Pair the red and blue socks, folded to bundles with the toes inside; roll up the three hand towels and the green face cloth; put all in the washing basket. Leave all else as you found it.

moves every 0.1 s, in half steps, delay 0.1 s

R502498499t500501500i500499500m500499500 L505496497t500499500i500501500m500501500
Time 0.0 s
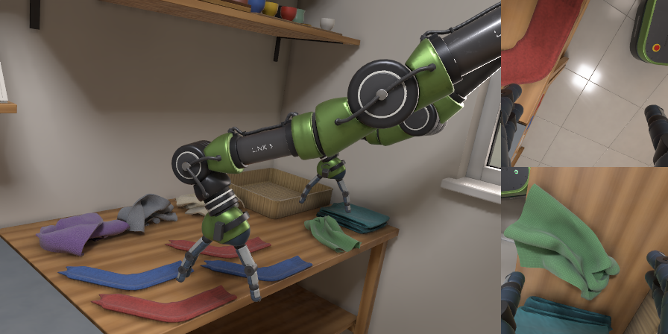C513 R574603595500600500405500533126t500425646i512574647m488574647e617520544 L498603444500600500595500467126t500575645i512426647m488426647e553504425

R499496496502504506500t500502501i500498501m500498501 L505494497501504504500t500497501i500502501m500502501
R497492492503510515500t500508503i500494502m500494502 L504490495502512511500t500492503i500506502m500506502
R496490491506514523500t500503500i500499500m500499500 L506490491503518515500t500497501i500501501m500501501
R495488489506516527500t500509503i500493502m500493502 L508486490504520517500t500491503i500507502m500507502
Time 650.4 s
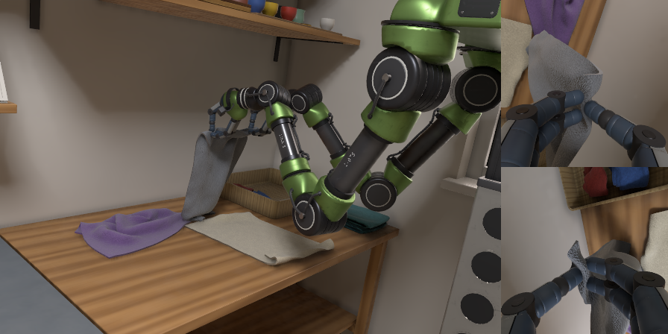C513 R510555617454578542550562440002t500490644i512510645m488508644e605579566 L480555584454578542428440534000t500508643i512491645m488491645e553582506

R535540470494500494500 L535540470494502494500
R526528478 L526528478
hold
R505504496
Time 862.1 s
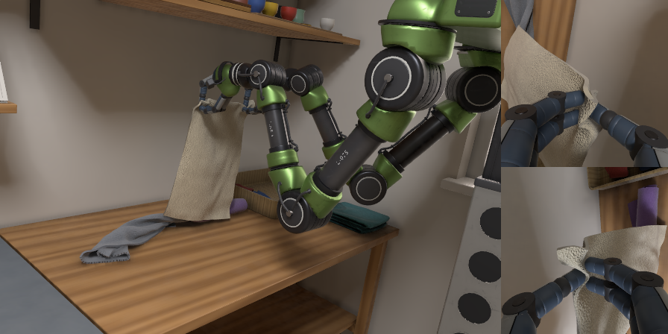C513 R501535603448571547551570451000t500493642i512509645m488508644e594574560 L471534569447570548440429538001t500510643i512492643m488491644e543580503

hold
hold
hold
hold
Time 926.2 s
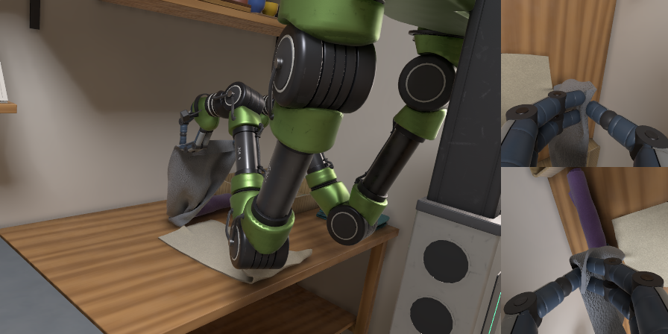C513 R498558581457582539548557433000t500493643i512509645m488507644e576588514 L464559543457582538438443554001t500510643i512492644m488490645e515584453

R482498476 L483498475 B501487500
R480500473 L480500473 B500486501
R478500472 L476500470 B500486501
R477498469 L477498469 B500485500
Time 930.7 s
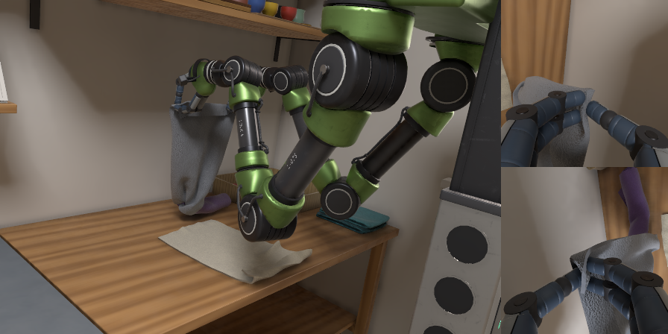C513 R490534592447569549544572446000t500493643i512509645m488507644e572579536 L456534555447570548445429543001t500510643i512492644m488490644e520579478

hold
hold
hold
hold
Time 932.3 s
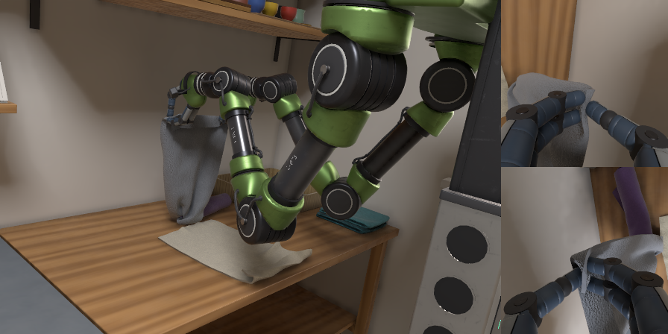C513 R485544596450573546547568443000t500493643i512509645m488507644e574580537 L451544559449573546442432545001t500510643i512492644m488490645e519580476

R516540486494500494500 L516540486494500494500
R523538479493500493500 L523538479494500494500
R528536475493500493500 L528536475493500493500
R529536474493500493500 L530536472493500493500
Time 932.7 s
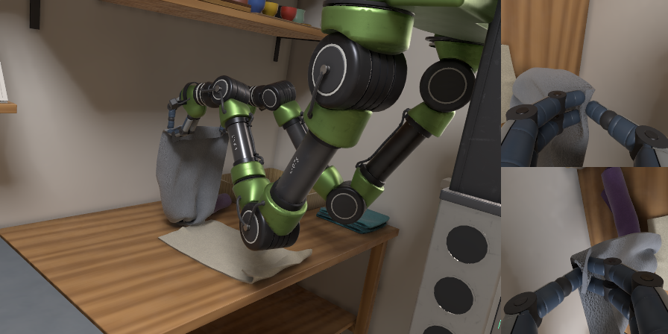C513 R486552595452577543550564441000t500493643i512509645m488507644e577582535 L452552558452577543440436547001t500510643i512492644m488490645e521582472

R530536472494500494500 L530536472493500493500
R532536473494500494500 L531536470494500491500
R533536471494500491500 L531536470494500491500
R534536470494500491500 L534534470494500491500
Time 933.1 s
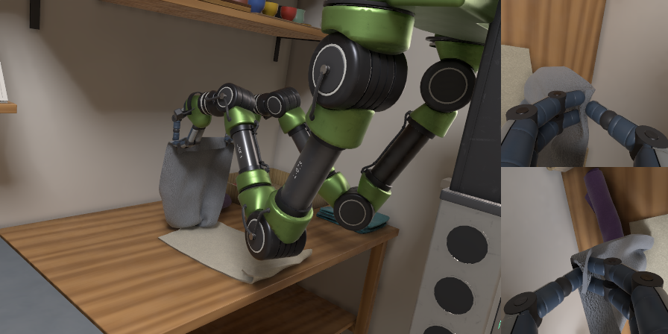C513 R492559590456581539552559438000t500493642i512509645m488507644e582585532 L458559553456581539437441550001t500510643i512492644m488490645e525585468

R535536468494500491500 L534534470493500493500
R537536469493500493500 L535536468493500493500
R537534469491502492500 L535534468493500493500
R534534470493500493500 L535536468494500491500
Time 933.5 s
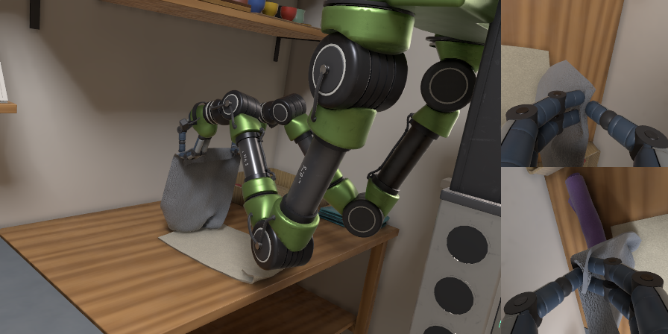C513 R498566585460584536555554436000t500493642i512509645m488507644e588587529 L464566547460584536434446553001t500509643i512492644m488490645e528587463

R534536470494500491500 L534534470494500491500
R534536470494500491500 L534536470493500493500i500515493
R535536468494500491500 L535536468493500493500
R535538468491500492500 L535538468493500493500
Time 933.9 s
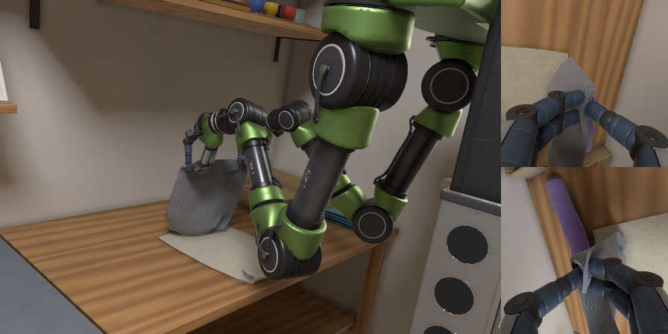C513 R503571580463587533557549434000t500493642i512509645m488507644e594589526 L469571543463587533432451554001t500509643i512492644m488490645e532589457

R538540467491500492500 L536540466492500490500
R538540467491500492500 L536540466492500490500
R538540467492500490500 L536540466492500490500
R538542467492500490500 L538542467491500492500
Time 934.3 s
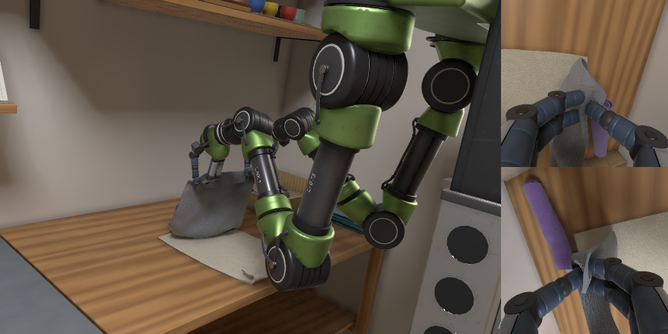C513 R510579574468591528560542432000t500494642i512509645m488507644e601591523 L476579537468590529430457557001t500509643i512492644m488490645e536591451

R536540466494500491500 L538542467491500492500
R536542466494500491500 L538540467491500492500
R536542466492500490500 L536540466494500491500
R538542467491500492500 L536542466494500491500
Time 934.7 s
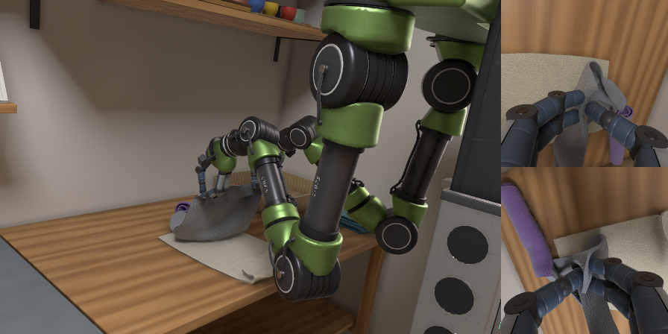C513 R515586569473593525562537430000t500494642i512509645m488507644e608592520 L481586532472593524428463559001t500509643i512492645m488490645e539592444

R536538471491502492500 L534540470494500491500
R526526479 L524528477494500494500
hold
R505504496
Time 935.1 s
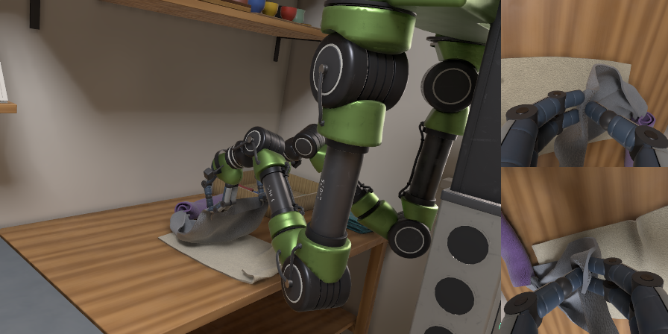C513 R522593563478595520563530428000t500494642i512509645m488507644e614593518 L488594526477595520426469560001t500509643i512492645m488490645e542593437

hold
hold
hold
R501498498
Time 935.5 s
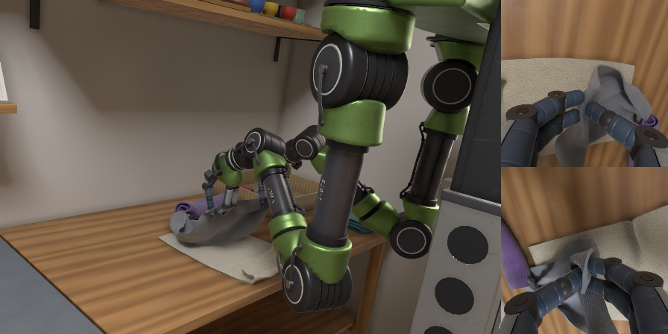C513 R522594563478596519563529428000t500494642i512509645m488507644e615593518 L488594525478595520426470560001t500509643i512492645m488490645e543593437

R496502495499498497500 L497504498498500499500
R479516489496496495500 L482516495496500495500
R464528482495494492500 L467530493494498491500t500481490
R455534478492494490500 L457538493492498490500
R453536477493494488500 L455542492490500489500
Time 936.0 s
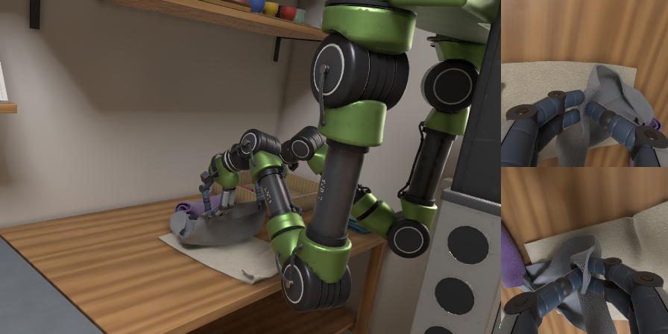C513 R519596561480596517565526429000t500494642i512509645m488507644e612592519 L486597525480596518425473561001t500509643i512491645m488490645e542592438

R456536476493494488500 L459542490490500489500
R461538472492494490500 L463544488492500490500
R467540469492496490500 L468546484492498490500
R473544468491496492500 L473548480491496492500
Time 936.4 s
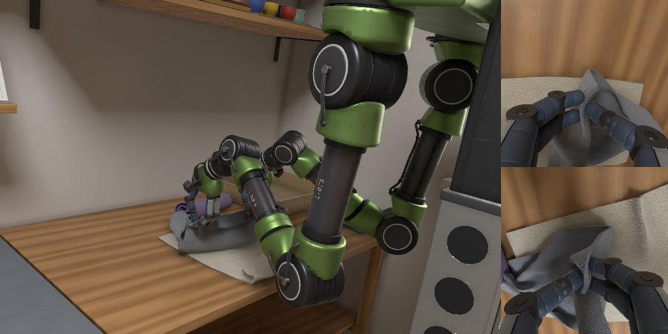C513 R511603557486598513569519430000t500494642i512509645m488507644e605592520 L478604523487598512423482562001t500509642i512491645m488490645e540592441

R478546467494496491500 L477548476493496493500t500481490
R481546466493496493500 L483548475493496493500
R485544464493496493500 L486548474494496491500
R490542465493496493500i500483492 L490546472494496491500
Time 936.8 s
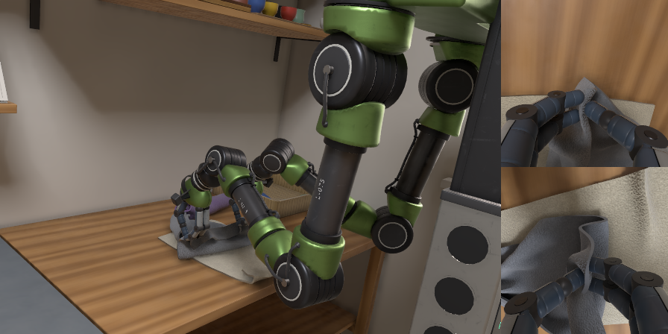C513 R507611551492599508572512431000t500494642i512509645m488507644e602591520 L474613520492599507421489561001t500509642i512491645m488490645e539592440

R498538463494496494500 L499542468494496494500
R505534463494496494500 L507536467496498495500
R512532463 L516532465495498497500
R513526465495498497500 L516526468497498498500
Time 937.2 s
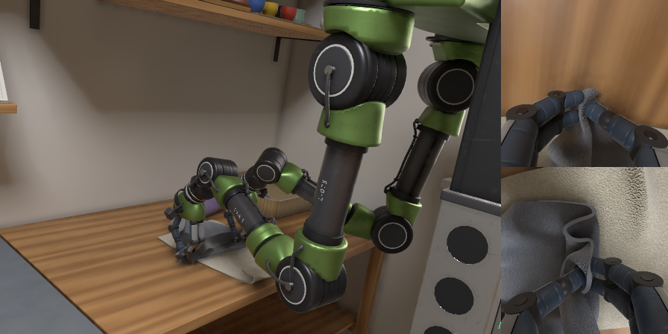C513 R505618546495600505573507432000t500494642i512509645m488507644e602591519 L473620515496600504420494560001t500509642i512491645m488490645e541592438

R510516478 L511516479497498498500
hold
hold
hold
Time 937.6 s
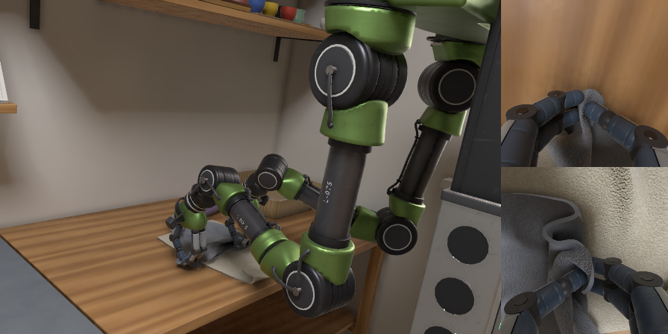C513 R507622541497600502574504433000t500494642i512509645m488507644e604592519 L475624510498600502419497559001t500509642i512491645m488490645e543593435

hold
hold
Rt500513493i500487494m500490495 L504498498t500486493i500512495m500513495
R503498499t500500499i500498499m500501500 L504498498502500501500t500498499i500501499m500502499
R504498498501500498500t500491503i500505501m500507502 Lt500508502i500493501m500495501
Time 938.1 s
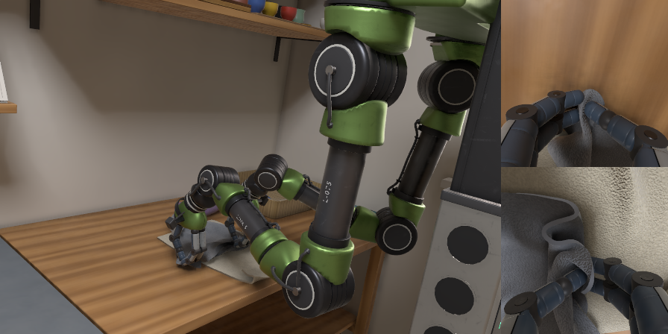C513 R507622541497600502574503433000t500494642i512509645m488507644e604592519 L475624510498600502419497559001t500509642i512491645m488489645e543593435

Rt500483503i500512501m500514502 Lt500514503i500487501m500489501
Rt500486504i500510501m500510502 L501498498t500512503i500491502m500492501
R501494498t500482502i500511501m500511501 L502494497t500511502i500490501m500490501
R502488497t500494501i500505501m500504501 L503488495t500505500i500495500m500496500
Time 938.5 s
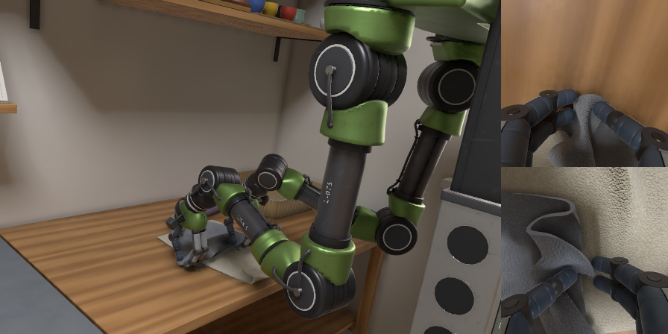C513 R507622540498600502574503433020t500481645i512518646m488518646e604592519 L475624510497600502419496559021t500520645i512481646m488481646e544593434

R503476495t500496500i500505500m500505500 L503476492500498500500t500504500i500495500m500495500
R503464492t500499500i500504500m500505500 L502464489500496500500t500503500i500497500
R500456488500498500500m500504500 L498454484500494500500i500497500m500497500
R494454484500496500500 L492450478500494500500m500498500
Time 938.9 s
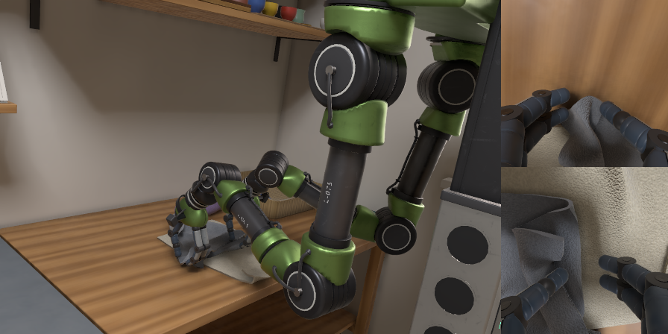C513 R508619540498600502574503433032t500474646i512523647m488523647e603592519 L475622509497600502419496558032t500525646i512476647m488476647e544593435

R479460474 L478450467500488500500
R463470464500496500500i500501500m500501500 L463454454502482501500t500501500i500499500m500499500
R448478455500494500500i500501500 L450460444502478501500i500499500m500499500
R442484450500494500500 L442464439502478501500
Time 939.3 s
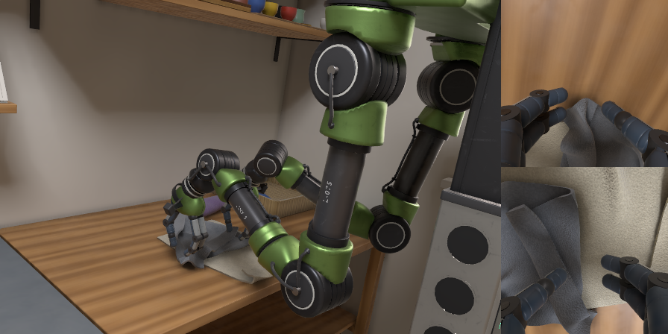C513 R505612537498600502576503435036t500473646i512526647m488526647e598591518 L473613505497600503416496554036t500527646i512474647m488474647e543593436

R439486447500494500500 L439464437500478500500
R438486445500494500500t500499500i500501500m500501500 L437464435500478500500t500501500i500499500m500499500
R437486447500494500500 L437464435500476500500
R437486447499494502500 L437464435502476501500
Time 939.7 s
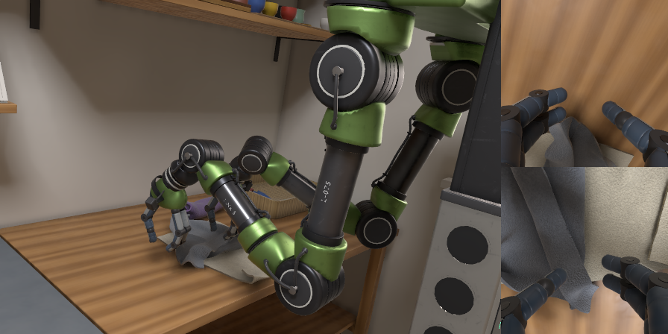C513 R494609527498600503578503438037t500472646i512527647m488527647e588588516 L461606493497600504409496541038t500528646i512473647m488473647e539592438

R438488448499494502500 L437464435500476500500
R442488450 L441466440499478502500
R461490465500496500500 L461476458499486502500
R480494483 L481486478
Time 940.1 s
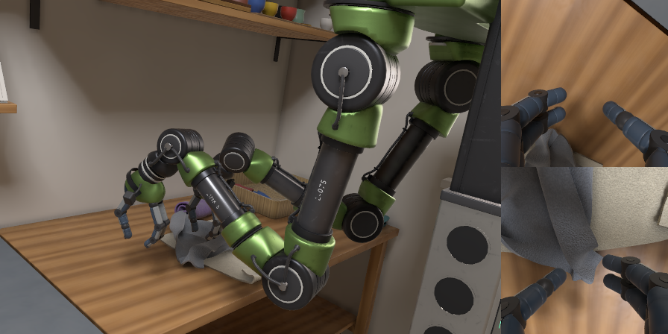C513 R484608519498600502580503440038t500472646i512527647m488528647e578584514 L451601484497600504404496529039t500529646i512473647m488473647e533592441

hold
hold
hold
hold
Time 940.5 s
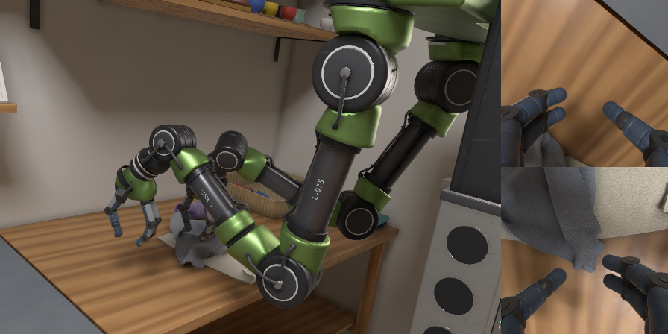C513 R480607516498600502581503441038t500472646i512527647m488528647e575583513 L447599480496600504403495524039t500529646i512473647m488473647e531592441

hold
hold
R503498499 L503498502
hold
hold
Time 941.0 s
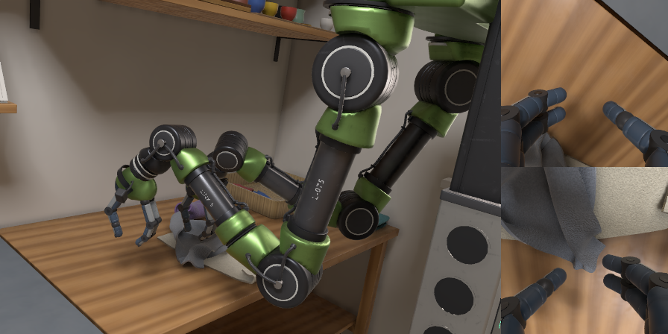C513 R480607516498600502581503441038t500472646i512527647m488528647e575583513 L447599480496600504403495524039t500529646i512473647m488472647e531592441

hold
R508520491501504503500t500502500i500499500m500499500
R515542484501508503500t500506498i500496499m500496499
R519558479499512502500t500504500i500496500m500496500
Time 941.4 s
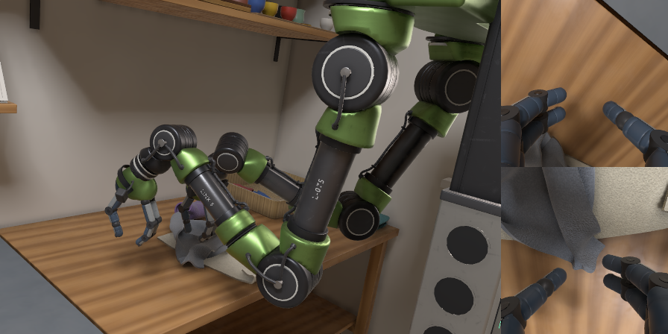C513 R480607516498600502581503441038t500472646i512527647m488527647e576583513 L447599480496600504403495524039t500529646i512473647m488472647e531591441

R519558479499512502500t500506498i500496499m500496499
R513554484t500511497i500492498m500492498
R509548489t500499500i500499500m500499500 L502500501
R506544494i500501501
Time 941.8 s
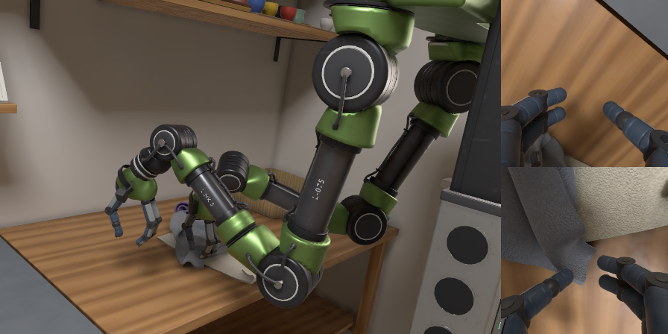C513 R482617512497600502577504436025t500480644i512522646m488522646e580585512 L447599480496600504403495524039t500529646i512473647m488472647e531592441

R505538496
R506526499t500497501
hold
hold
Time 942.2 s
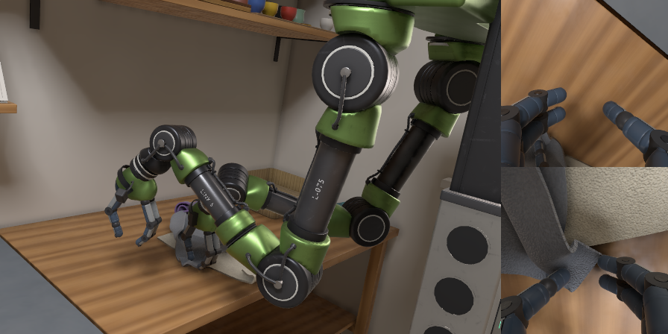C513 R483624511497600502576504436029t500476645i512523647m488523646e582586512 L447599480496600504403495524039t500529646i512473647m488472647e531591441

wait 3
R502502501
Rt500502500i500498500m500499500
Rt500508498i500494499m500495499
Rt500513496i500490497m500491497
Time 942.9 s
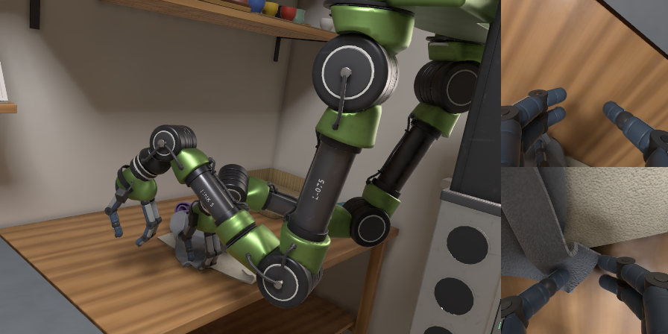C513 R483625511497600502576504436029t500476645i512522647m488523646e582586512 L447599480496600504403495524039t500529646i512473647m488472647e531592441

Rt500512496i500490497m500490497
R503500499t500506499i500494499m500494499
R503502499t500500501i500499501m500499501
Rt500497502
